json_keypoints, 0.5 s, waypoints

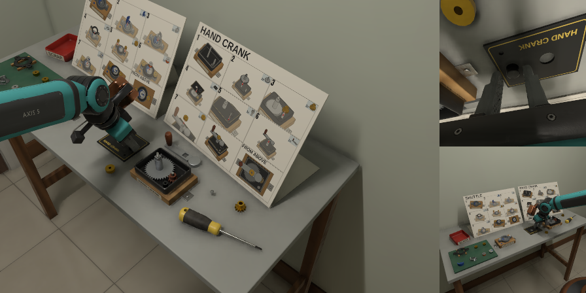R 514 322 825, 35 10 -93, -29 96 0, 29. Base. Camera 346 -488 1602, 34 62 -71, 88 -48 0
{"arm": {"points": [471.4, 309.7, 936.8, 520.9, 298.7, 825.4, 506.9, 345.5, 825.2]}, "base": [0.0, 0.0, 0.000]}

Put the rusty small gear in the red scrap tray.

{"arm": {"points": [497.2, 241.4, 1019.8, 528.4, 234.9, 902.0, 539.7, 276.9, 911.1]}, "base": [-0.1, 0.2, 0.000]}
